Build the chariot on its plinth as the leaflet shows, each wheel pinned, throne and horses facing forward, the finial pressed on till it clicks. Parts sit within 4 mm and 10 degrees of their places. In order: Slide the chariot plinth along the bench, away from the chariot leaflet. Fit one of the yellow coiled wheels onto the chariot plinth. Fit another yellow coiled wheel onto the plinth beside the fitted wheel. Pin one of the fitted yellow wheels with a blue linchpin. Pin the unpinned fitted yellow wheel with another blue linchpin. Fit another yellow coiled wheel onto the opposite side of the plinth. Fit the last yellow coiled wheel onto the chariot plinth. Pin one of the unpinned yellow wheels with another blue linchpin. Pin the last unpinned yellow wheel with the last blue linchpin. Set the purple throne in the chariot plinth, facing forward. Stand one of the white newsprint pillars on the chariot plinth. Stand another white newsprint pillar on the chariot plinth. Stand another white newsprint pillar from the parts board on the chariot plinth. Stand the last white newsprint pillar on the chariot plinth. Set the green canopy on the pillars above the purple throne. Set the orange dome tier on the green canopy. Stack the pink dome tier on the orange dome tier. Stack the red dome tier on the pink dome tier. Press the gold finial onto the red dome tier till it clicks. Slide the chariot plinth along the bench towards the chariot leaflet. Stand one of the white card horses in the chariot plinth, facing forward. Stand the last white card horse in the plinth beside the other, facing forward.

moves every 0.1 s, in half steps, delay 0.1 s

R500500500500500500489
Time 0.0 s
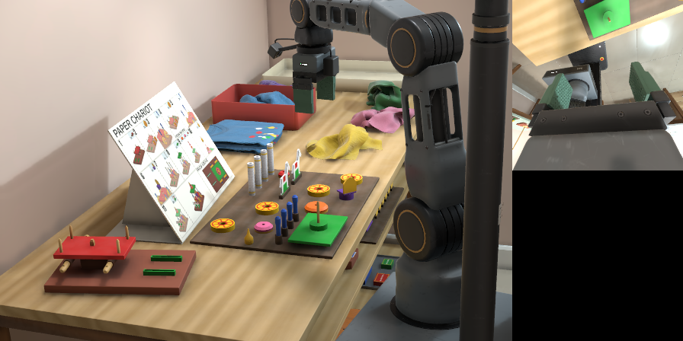C521 R523627673500600499548501588094e565581599

R493506499500504500500
R480514496500508500500
R463526495498512499500
R451534494498518499500
R439544492498524499500
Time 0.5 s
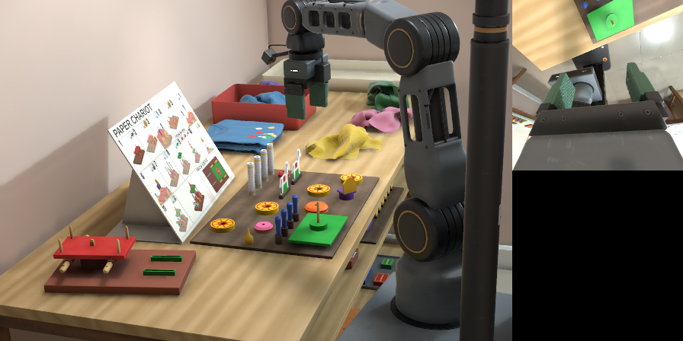C521 R516632672501600499556500583083e563581601

R429552489498528499500
R420558487500530500500
R418560487500532500500
R417562484500534500500
R417564484500534500500
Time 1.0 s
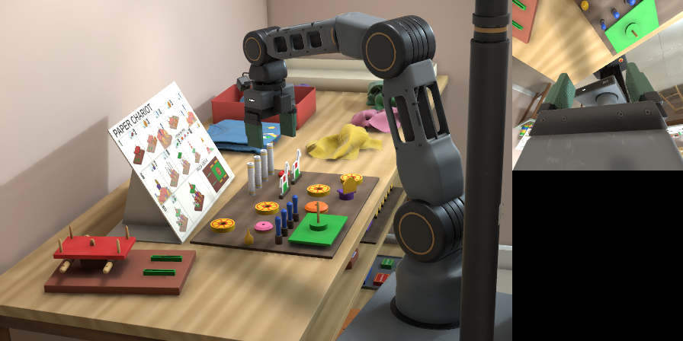C521 R495647668502600498577500564083e553584609

R417562484500532500500
R416562483499532502500
R417564481499534502500
R418566480500534500500
R420566481502534501500
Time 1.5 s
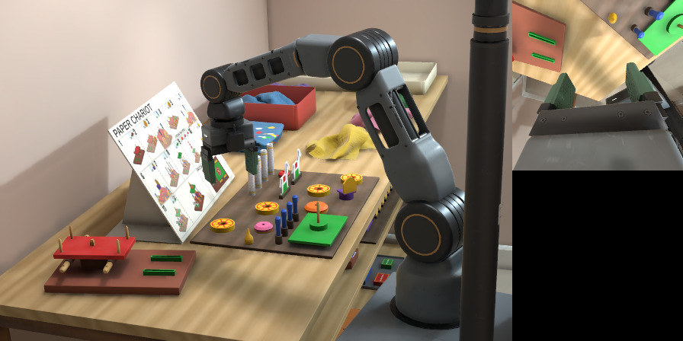C521 R473664663502600497593499538083e538592615

R419566483502534501500
R420564481502534501500
R420566478503536503500
R426562481503534503500
R434556482503532503500
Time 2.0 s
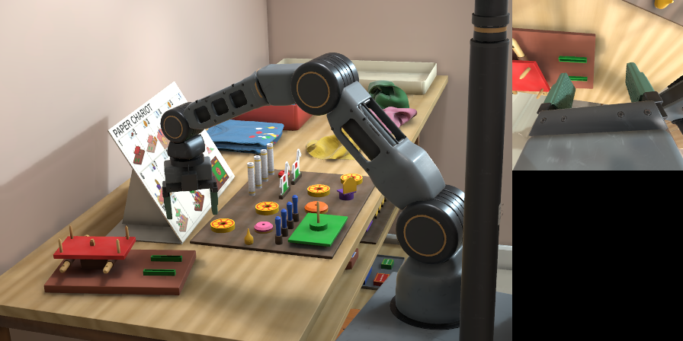C521 R452682657501600499600499506083e522604618

R446544487503526503500
R460532488502522501500
R474522494502516501500
R484514497500510503500
R491506498500506503500
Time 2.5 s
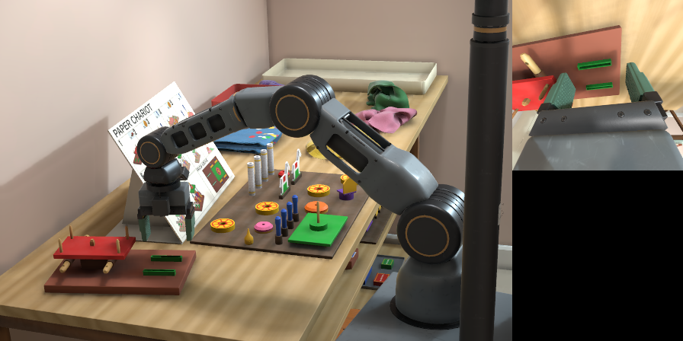C521 R443690654500600500599500488083e514611619

R497502500500502500500
R500500500
hold
hold
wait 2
R498508499
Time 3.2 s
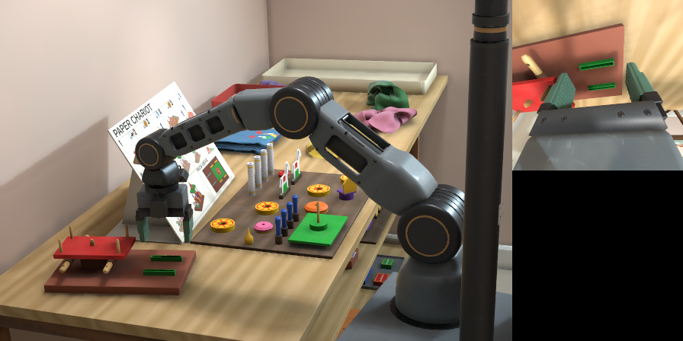C521 R442691654500600500599500487083e514612619

R495518496
R495528496498500499500
R497534497
R498536499
R498532499
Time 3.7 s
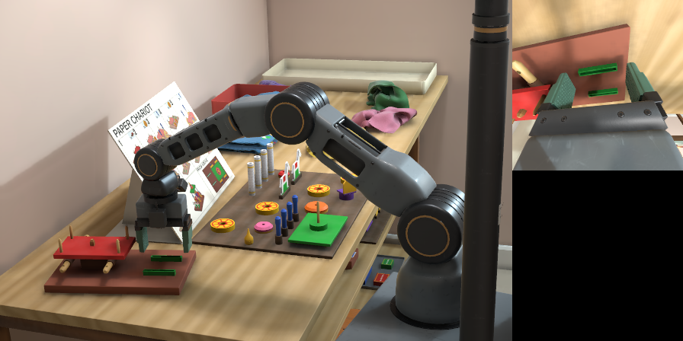C521 R441698653501600499599499487083e512615620

R500524500
R500518500
R500510500
hold
hold
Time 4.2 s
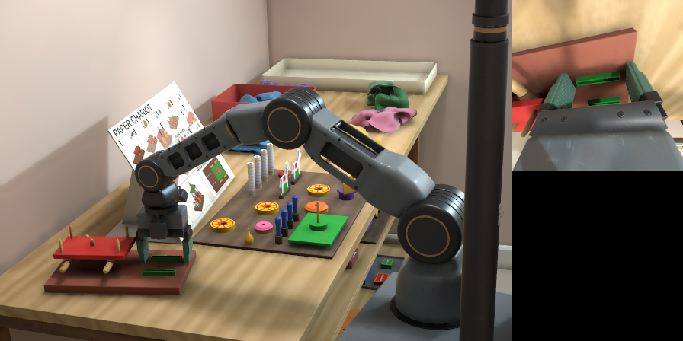C521 R441702653501600499599499487083e511617620

R500500500500500500460
R500500500500500500460
R500500500500500500460
R500498500500500500460
R500498500500500500460
R499498502500500500490
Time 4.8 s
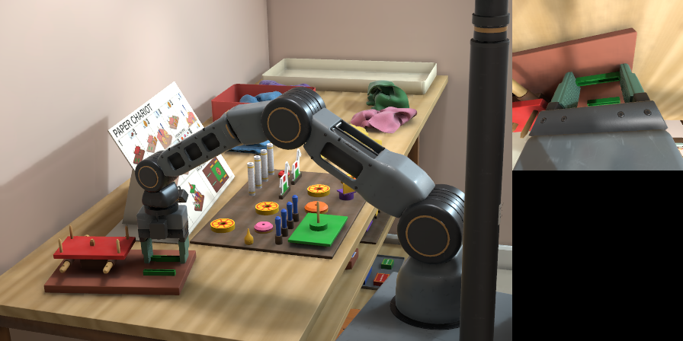C521 R441702653501600499599499487066e511617620

R499498502500500500490
R499498502500500500490
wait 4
R504498498
R510498498500502500500
R518498494
R529498490500504500500
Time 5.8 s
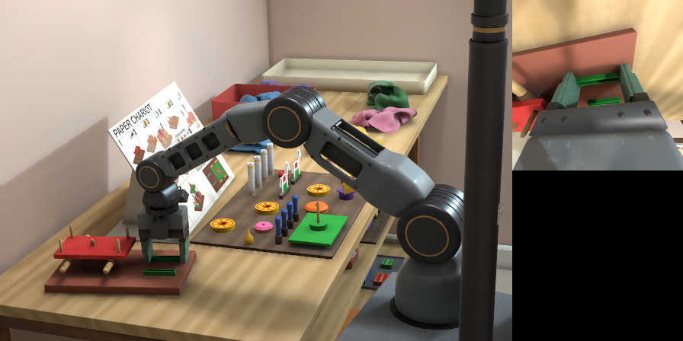C521 R442702653500600500599500486066e512615620

R539498488498504499500
R548496485498504499500
R555496483498504499500
R562496478498504499500
R566496476498504499500
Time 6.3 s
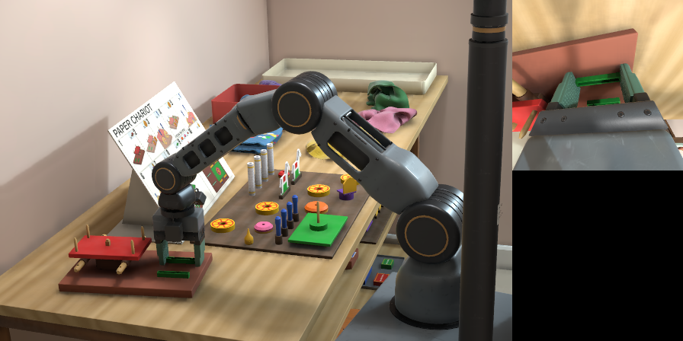C521 R452703649500600500598500480066e518607617

R569496476498504499500
R570496474500504500500
R570496474500504500500
R570496474498504499500
R570496474497504500500
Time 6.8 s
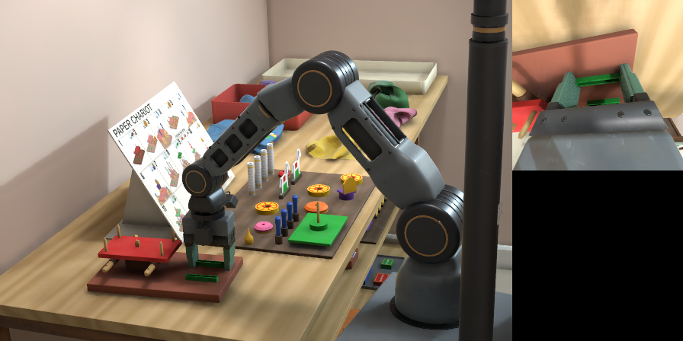C521 R469702644500600500597500474066e527598614

R570496474498504499500
R570496474500506500500
R565496478500504500500
R558496480499504502500
R549496481
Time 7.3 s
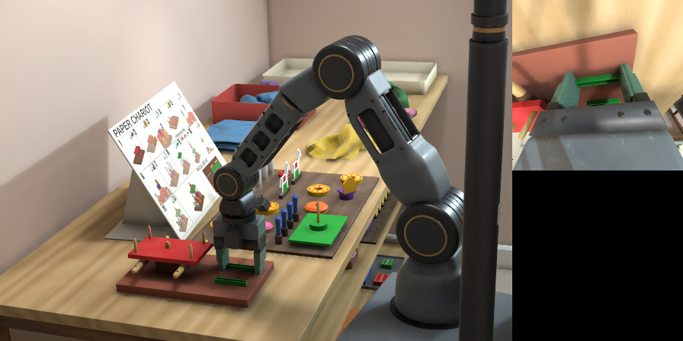C521 R484702638500600500595500468066e536591610

R542496483500502500500
R534496487500502500500
R527496489
R519496492
hold
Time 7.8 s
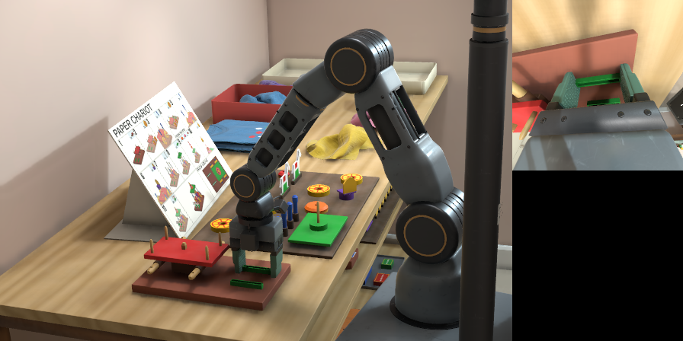C521 R490702636500600500594499465066e540589608

hold
hold
R504496498500498500514
hold
hold
hold
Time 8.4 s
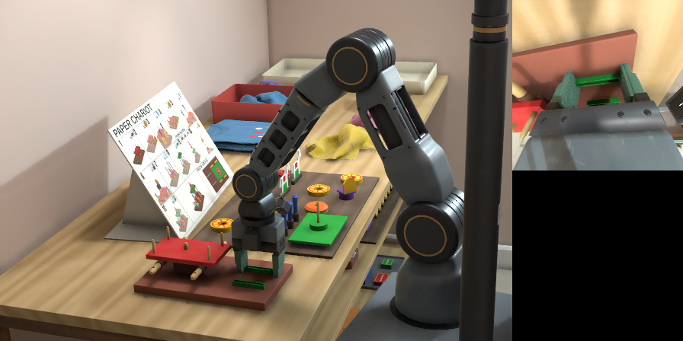C521 R491702635500600499594499466075e540588608

hold
hold
hold
hold
R500484500
R503466503
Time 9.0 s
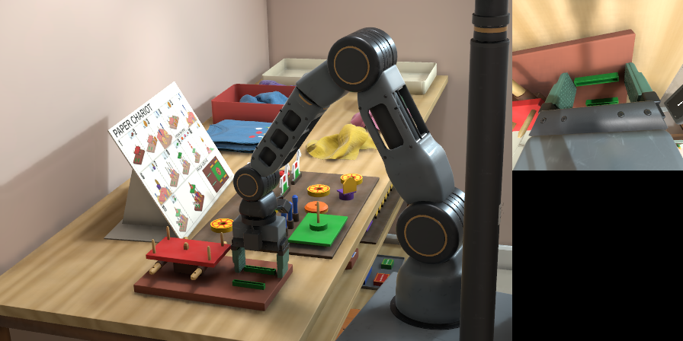C521 R491702635500600499594499466080e541588608

R516456515506502499500
R526456534513506500494
R518462564517508498500
R500468588517508495500
R473478599516506490500
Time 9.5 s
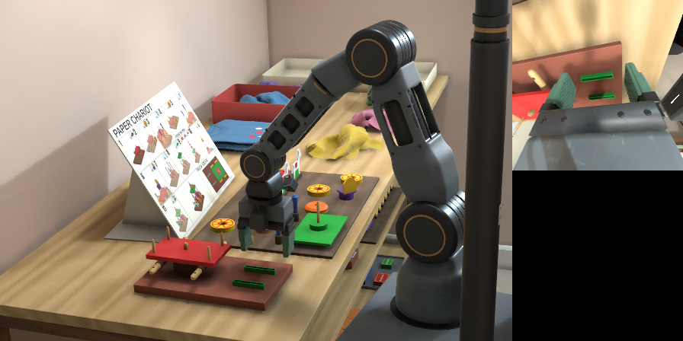C521 R495691645501600508593502462074e547585607

R455486600517506488500
R445496599517506488500
R443500601517506488500
R447502603519504490500
R449504603520504491500
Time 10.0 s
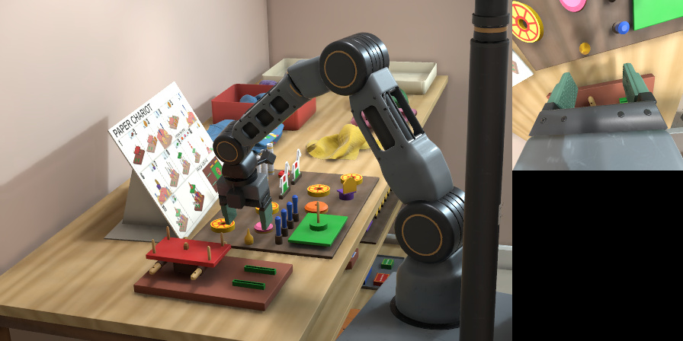C521 R482688672512597523590499457074e533596619

R455508600520506491500
R459512591519506492500
R466514576518506494500
R473514561515504494500
R480512543511504496500
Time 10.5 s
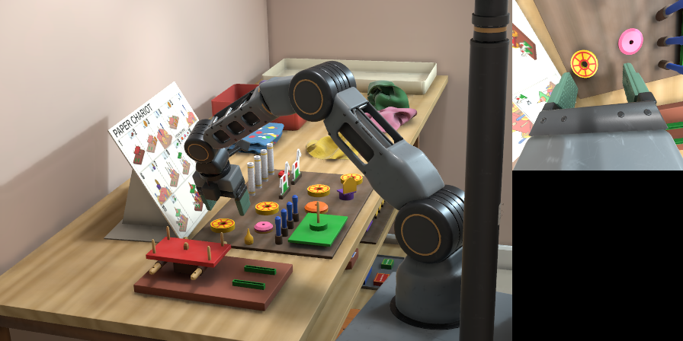C521 R472691695520591537588500452074e522611630

R487510528507502498500
R494506513504502498500
hold
R498500499
hold
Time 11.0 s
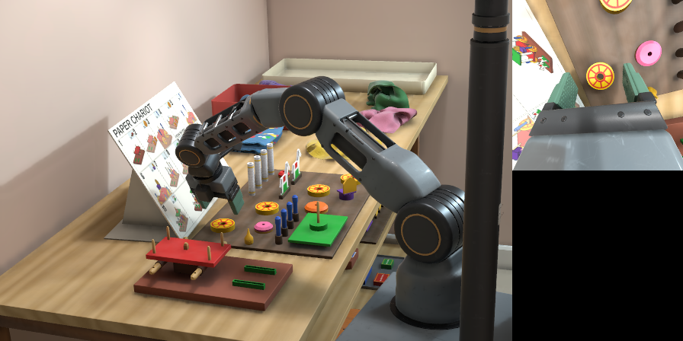C521 R470693700523588541587500451074e520615632

hold
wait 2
R500514500
R500528503
R502540501
R500540500
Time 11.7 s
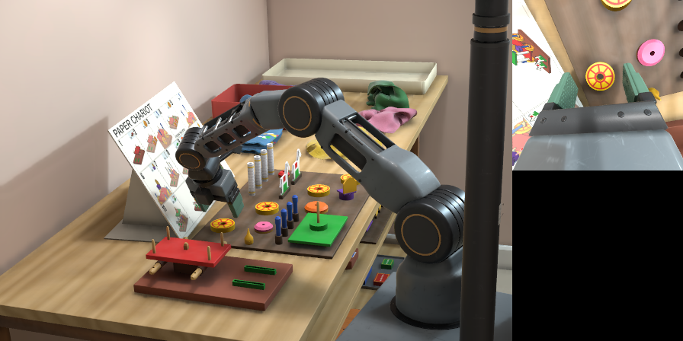C521 R470696701523588541587500451074e519617633

R500534500
R500524500
R500512500
hold
hold
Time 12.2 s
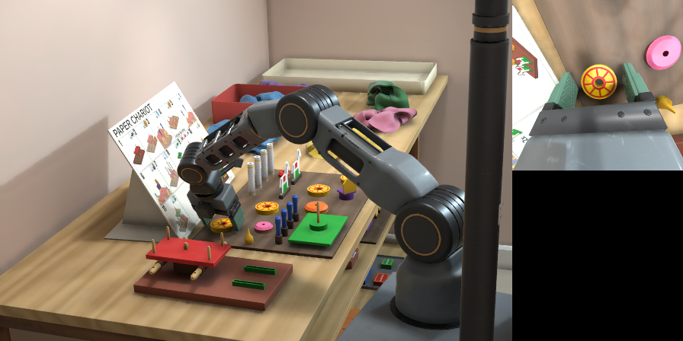C521 R470703701523588541587500451074e517619633

R500500500500500500478
hold
hold
hold
hold
hold
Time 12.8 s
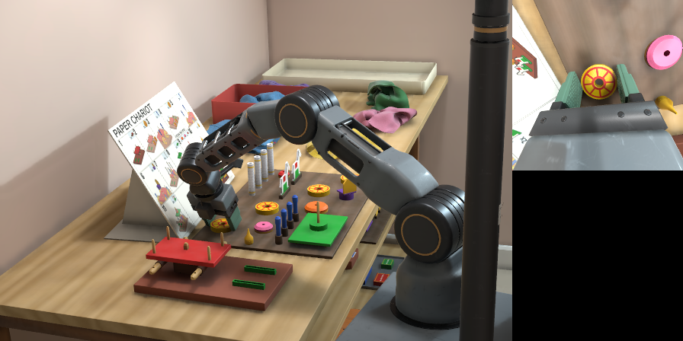C521 R470703701523588541587500451056e517619634

hold
hold
R500488500500500500495
R500476500497500500500
R500470497493500502500
R498472496489500504500
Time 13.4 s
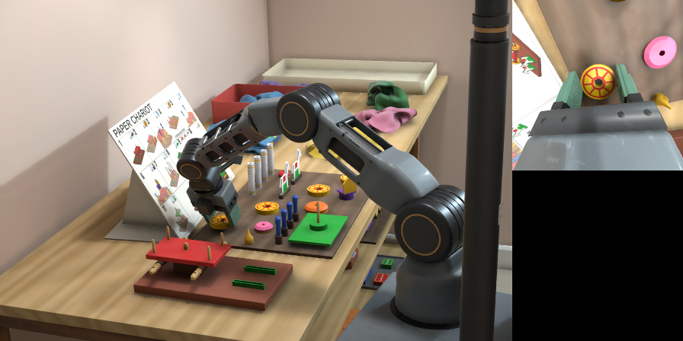C521 R470699700522589539587499451055e518618633

R495480491478502508500
R490488484470502512500
R485494477466500513500
R482494472465500515500
R481496469465500515500
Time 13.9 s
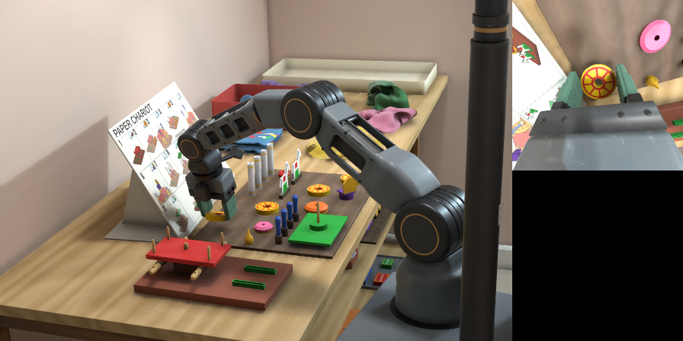C521 R467696695513598514587495451055e520618636

R481496469465500515500
R483496468463500517500
R483496468463498517500
R483496468465498518500
R481496469466498516500
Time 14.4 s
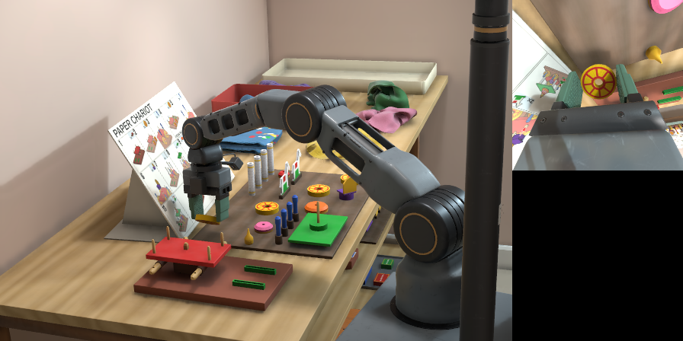C521 R462695687498598481588493454055e521621639

R483498468465498518500
R484498469465498518500
R484500472465496518500
R484502472465496518500
R484504472465496518500
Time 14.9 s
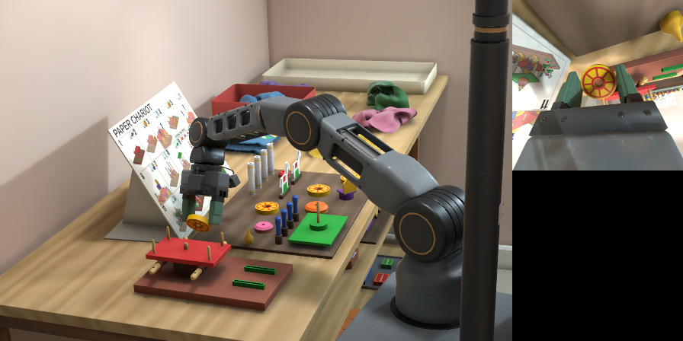C521 R457694679485586451591493459055e521628644

R487504471466496519500
R489506476466498519500
R488506477466498519500
R489508478468496517500
R492506481470496517500
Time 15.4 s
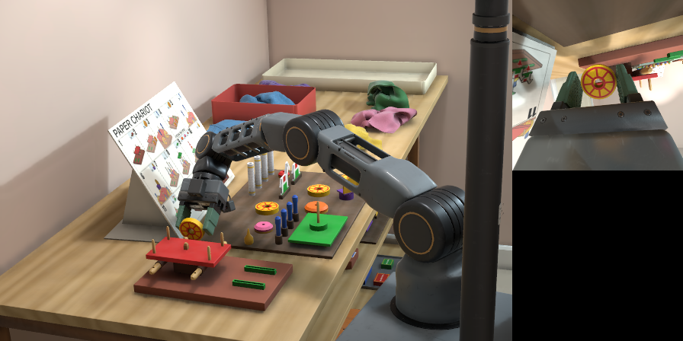C521 R454696672474563427593496464055e521638648

R494504485475498515500
R496504489480498512500
R496502492488498508500
R499502494491500505500
hold
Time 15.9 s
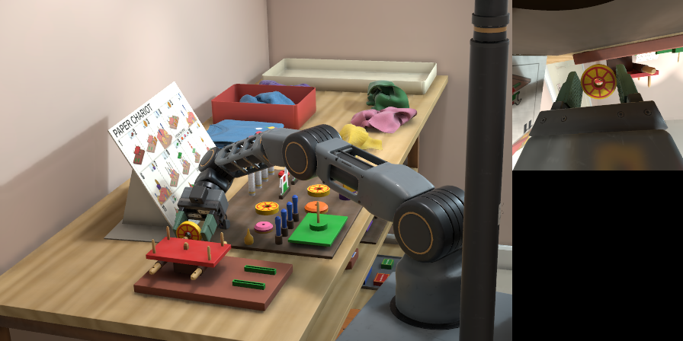C521 R453696669470547417594500466055e521644650

R500500500
hold
hold
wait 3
R501502493
R500502487
